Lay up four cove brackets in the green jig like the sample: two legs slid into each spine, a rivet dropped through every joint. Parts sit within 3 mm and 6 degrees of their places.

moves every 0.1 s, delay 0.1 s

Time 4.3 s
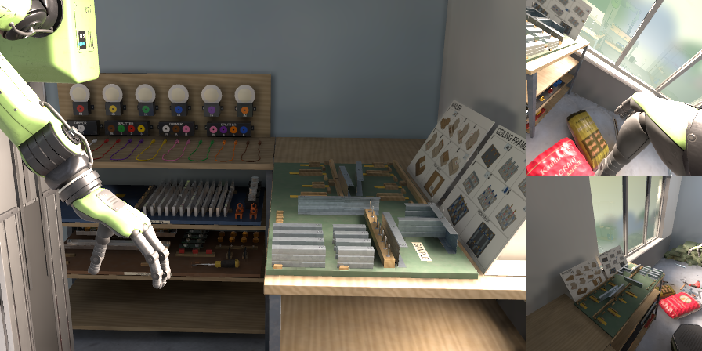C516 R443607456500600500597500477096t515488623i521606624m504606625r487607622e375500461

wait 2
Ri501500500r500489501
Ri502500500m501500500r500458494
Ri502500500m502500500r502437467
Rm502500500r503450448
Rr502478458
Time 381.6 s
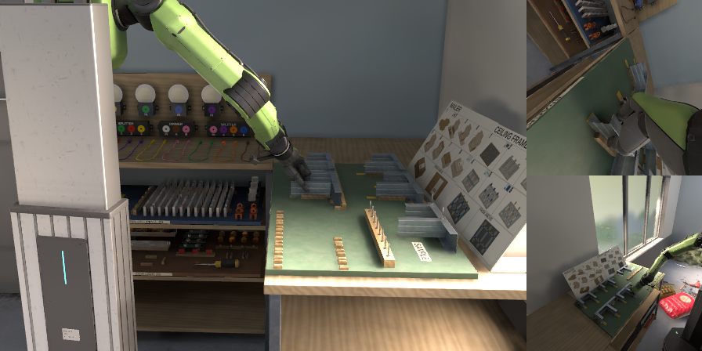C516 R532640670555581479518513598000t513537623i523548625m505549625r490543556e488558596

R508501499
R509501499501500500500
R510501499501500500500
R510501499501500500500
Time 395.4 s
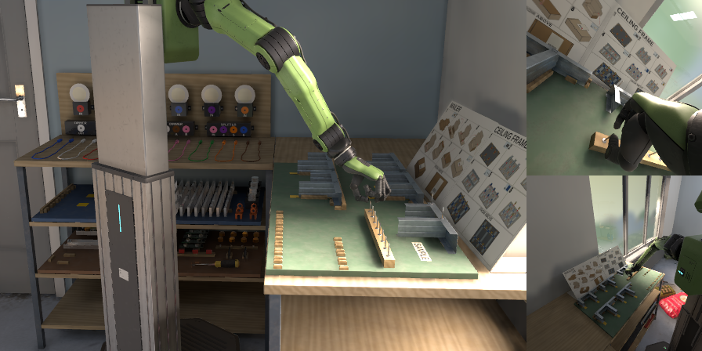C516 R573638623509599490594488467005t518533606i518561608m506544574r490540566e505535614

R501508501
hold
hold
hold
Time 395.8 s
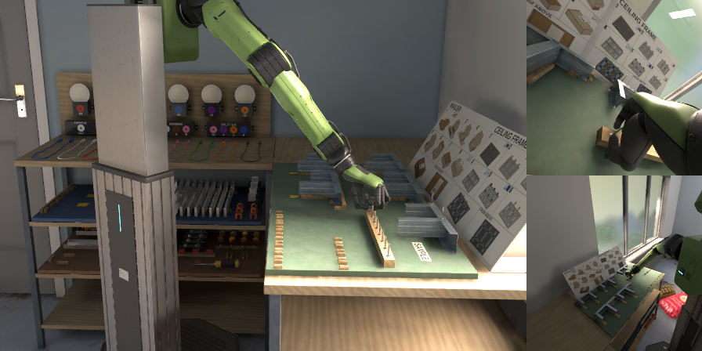C516 R573642623509599490593488466005t518533606i518561608m506544574r490540566e502542615

R500500501
hold
Rt500505500i500495500
hold
Ri501495500
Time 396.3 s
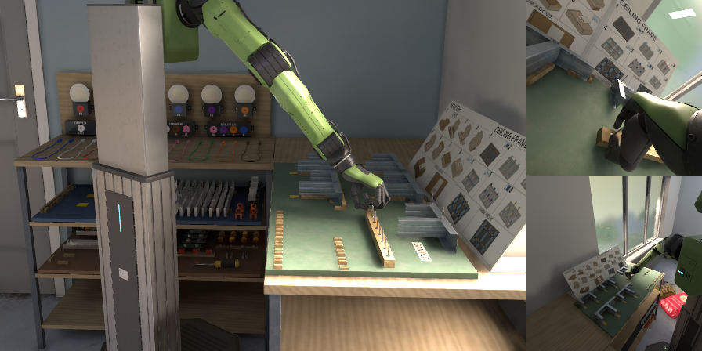C516 R573642623509599490593488466003t518534606i518560608m506543574r490540566e502542615

Ri501495499
Ri501495499
Rt500501500i500495500
Rt500499500i500497500
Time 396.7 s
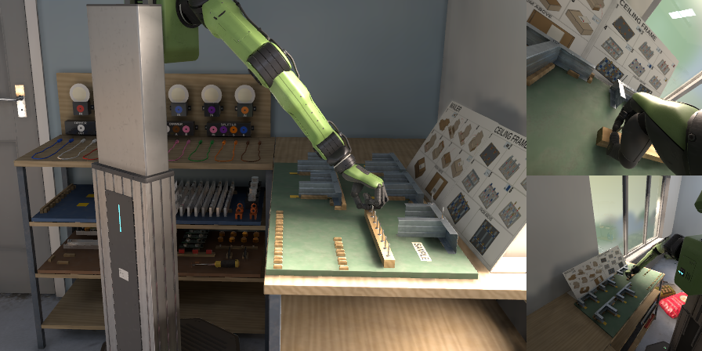C516 R573642623509599490593488466000t518538606i519554608m506543574r490540566e502542615

Rt500500499i500499499m500500499r500500499
Rm500500497r500500497
Rt500503499i500498499
Rm500500497r500500497
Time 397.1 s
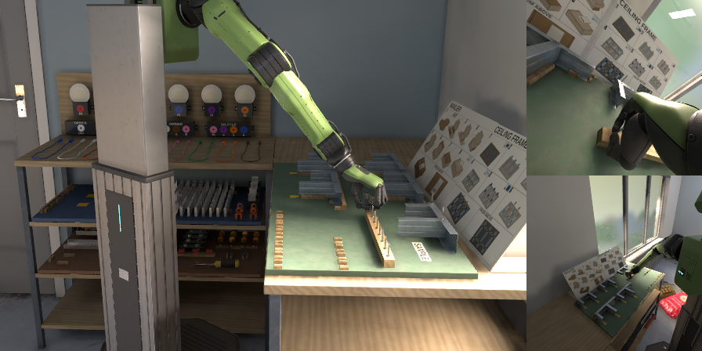C516 R573642623509599490593488466000t517537606i519552607m506544573r490540565e502542615

Rm500500497r500501498
Rr500501498
Rm500500498
Rt501503499i501498499
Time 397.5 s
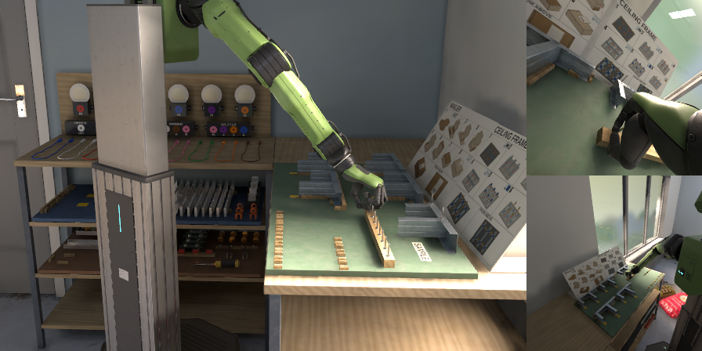C516 R573642623509599490593488466000t517538606i519552608m507544569r490541561e502542615

Rr500500499
hold
R500497500i500497498m500500499
R500493500500499500500
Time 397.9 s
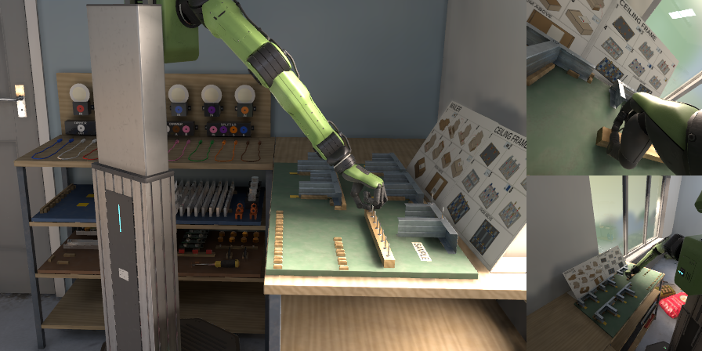C516 R573642623509599490593488466000t518538606i520552608m507544568r490541560e502542615

R500489499
R500487499500499500500r500501499
R499485500500499500500
R499484500
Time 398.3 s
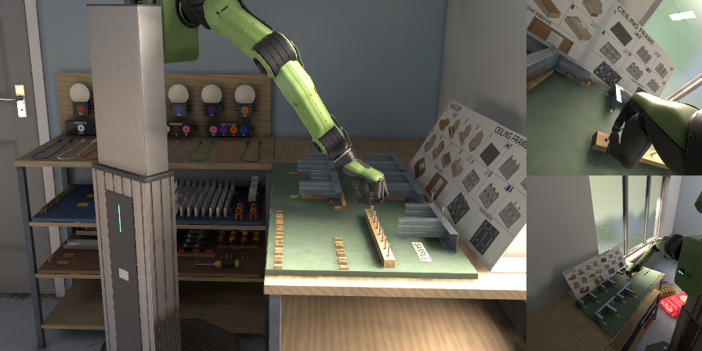C516 R573637623509599490594488467000t518538606i519552608m507544567r490542560e505536614

R505485505502498501500
R515487515506494502500
R523488523509490504500
R527486526510488504500
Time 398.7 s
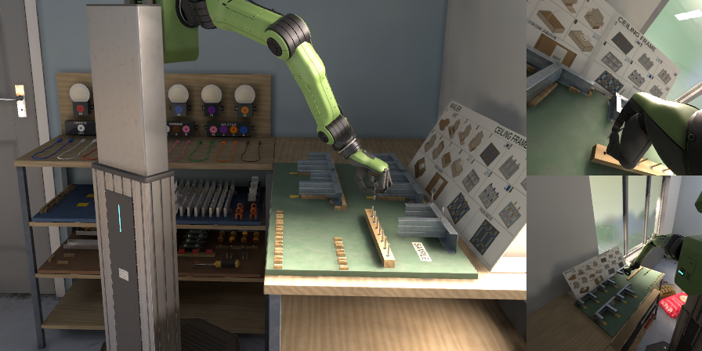C516 R577631627508600497596491473000t518538606i519552608m507544567r490542559e513525617

R530483529509487503500
R531479531508487502500
R531475531506487502500
R531472531505487501500
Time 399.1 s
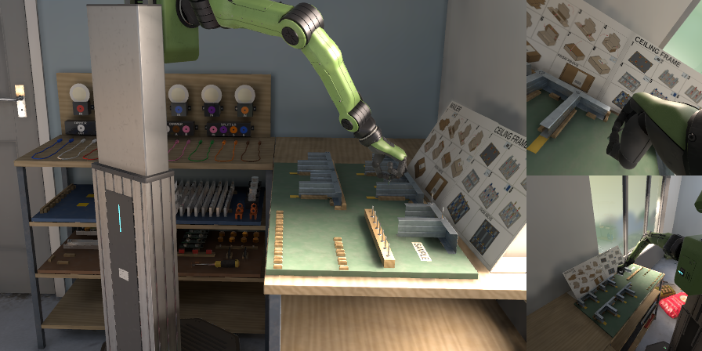C516 R590623640503599511600498491000t518538606i519552608m507544567r490542559e522518623

R530471532503488500500
R528470532502488499500
R527469532501489498500
R526468533500489498500
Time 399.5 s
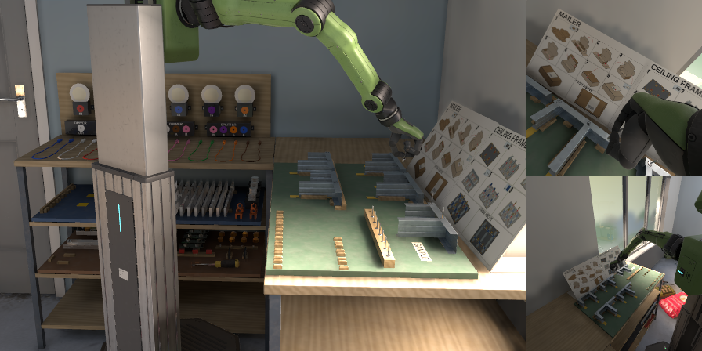C516 R603611654500599515600498509000t518538606i519552608m507544567r490542559e530511632

R524468534499490498500
R522468535499490498500
R520468535499490497500
R519467535498490497500
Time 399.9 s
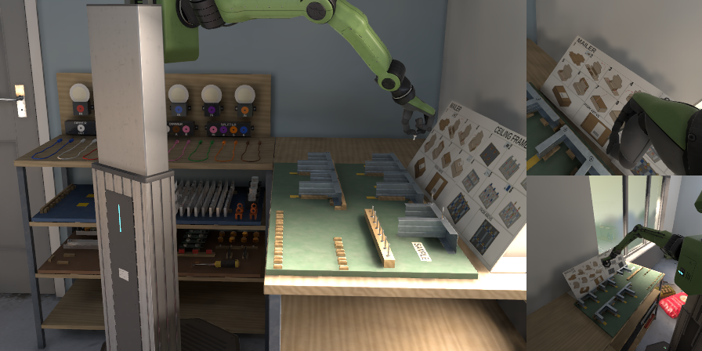C516 R614597669501599513597496525000t518538606i519552608m507544567r490542559e536503642

R517467537498490497500
R515468538498491497500
R514468539498491497500
R512467539498491496500
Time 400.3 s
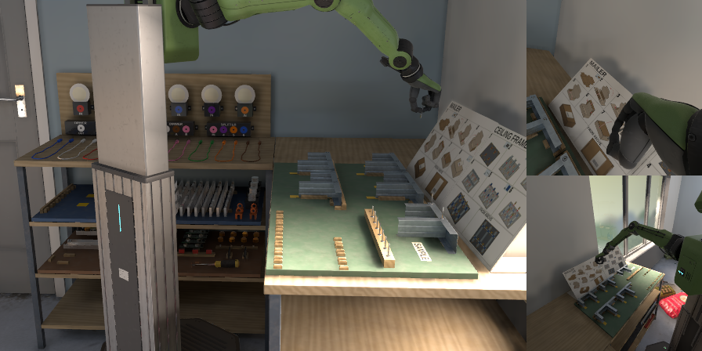C516 R621583684504599510592493539000t518538606i519552608m507544567r490542559e540496652

R510468540498491496500
R508468541497491496500
R506469541497491496500
R503469542497491497500
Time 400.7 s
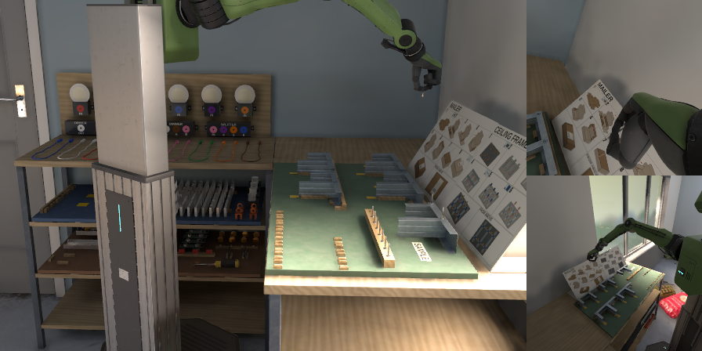C516 R626569702508599507585490551000t518538606i519552608m507544567r490542559e542488664

R502470540498492497500
R500474536498493497500
R499478531498493497500
R498480528498494497500
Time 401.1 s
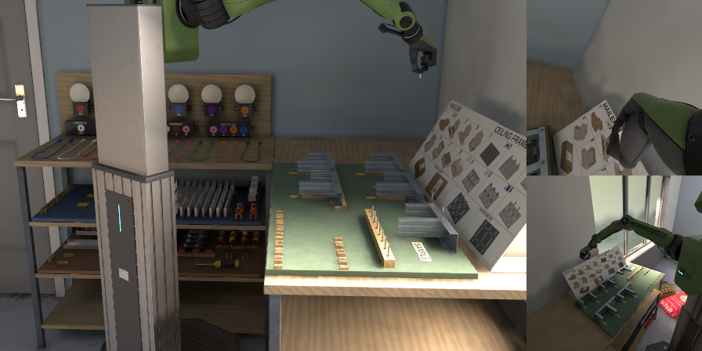C516 R627557718512599504578488561000t518538606i519552608m507544567r490542559e542482676

R498486521499495498500
R498493510
hold
hold
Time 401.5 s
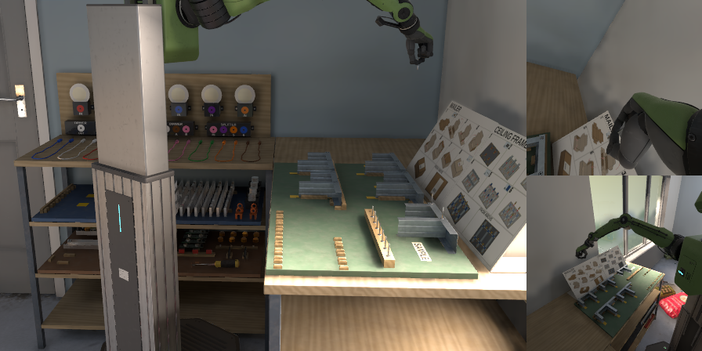C516 R627553725514599503574488566000t518538606i519552608m507544567r490542559e542479682

hold
R500500500500500500500 B500500506
B500500520
R499500502 B500500538
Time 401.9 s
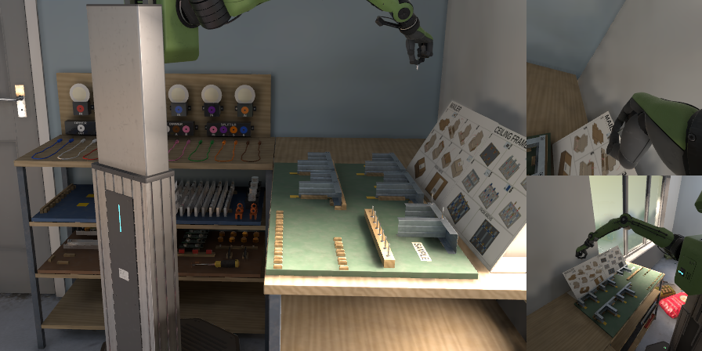C516 R627553727514599503574488566000t518538606i519552608m507544567r490542559e542479682

B500500549
R499500504 B501500550
B501500540
Rt499503498m500500499 B501500522
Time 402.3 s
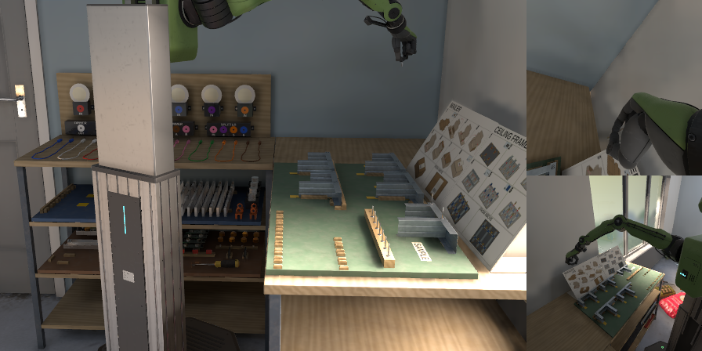C516 R620553756513599505564488576000t518538606i519552608m507544567r490542559e542479698

R501499497
R501499495
hold
Rt500502499
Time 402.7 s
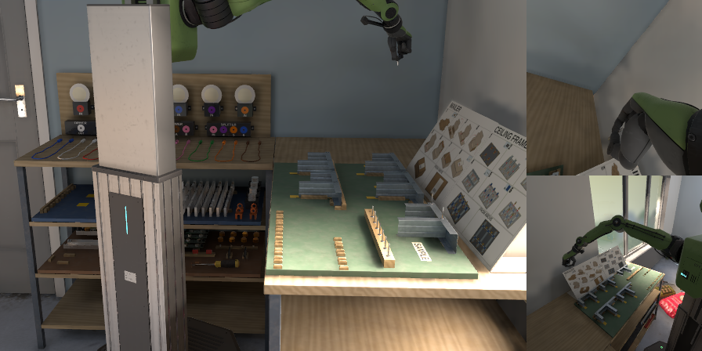C516 R619553760513599505562488577000t517538606i519552608m507544566r490542559e542479703

Rm500500501r500499501
hold
hold
hold
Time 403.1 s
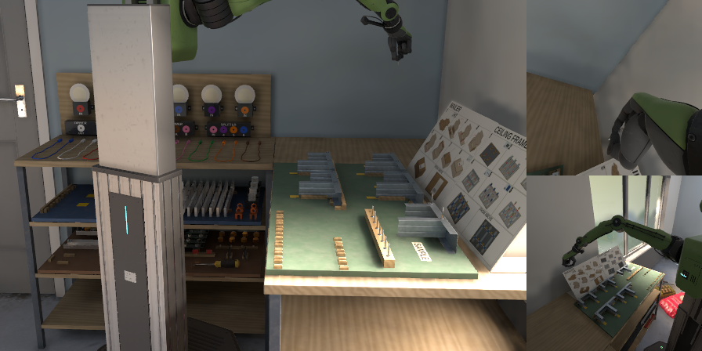C516 R619553761513599505562488577000t517538606i519552608m507544567r490541560e542479703

hold
R500503500
R499507501e500507500
R499511501e500512500
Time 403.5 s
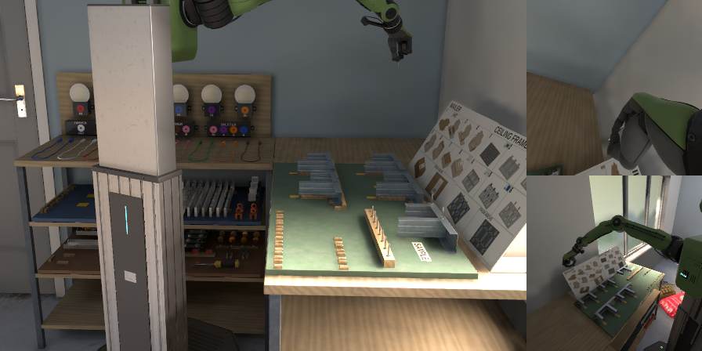C516 R619553760513599505562488577000t517538606i519552608m507544567r490541560e542479703

R500514500e500516500
R501518500e500518500
R500522500e500522500
R500525500e500523501
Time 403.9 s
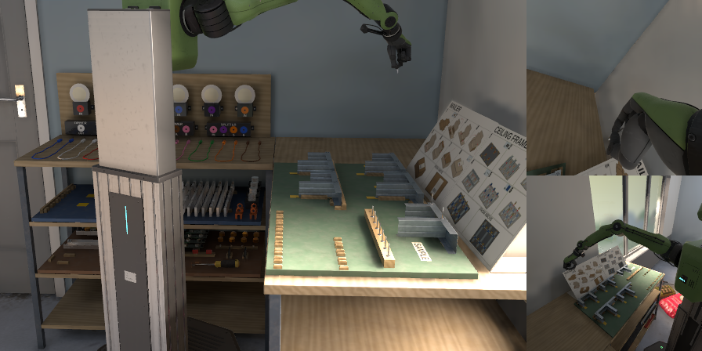C516 R619561760513599505562488577000t517538606i519552608m507544567r490541560e542486703

R500527500e500524501
R500526500e500523501
R500523501e500522501
R500523501e500522501
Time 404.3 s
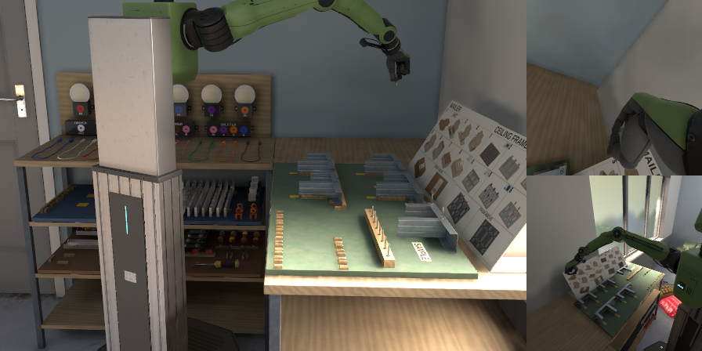C516 R619572760513599505563488577000t517538606i519552608m507544567r490541560e542496703

R500523500e500523501
R500523500e500522500
R501522500e500522500
R500522500e500522500
